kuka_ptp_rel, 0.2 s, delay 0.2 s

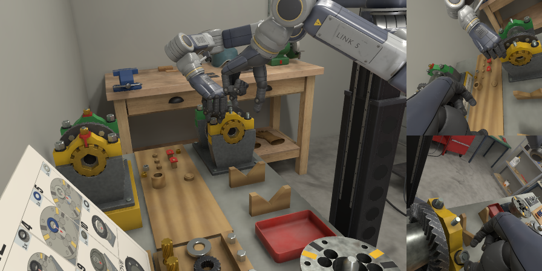R joints 28 81 -84 79 115 -84 -77, 437 -40 173, 0 0 -100, -58 81 0, 13, tips 11 26 125, 15 64 125, 6 43 74, -10 40 66, -21 39 60. L joints 63 80 -62 104 99 -85 -20, 441 202 288, 0 0 -100, -50 87 0, 27, tips 15 -17 124, 15 -76 125, 6 -43 74, -10 -40 66, -22 -39 60. Torso joints 637. Base. Camera 720 835 505, -25 -89 -39, -96 29 -5

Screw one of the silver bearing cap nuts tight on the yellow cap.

R: PTP_REL {A1 -2.91, A2 0.29, A3 0.45, A4 -5.31, A5 0.10, A6 -1.38, A7 -2.23}
R: GRIP(10.1)
L: PTP_REL {A1 -0.12, A2 -0.14, A3 -0.16, A4 -0.62, A5 -0.06, A6 0.00, A7 -0.52}
L: GRIP(27.2)
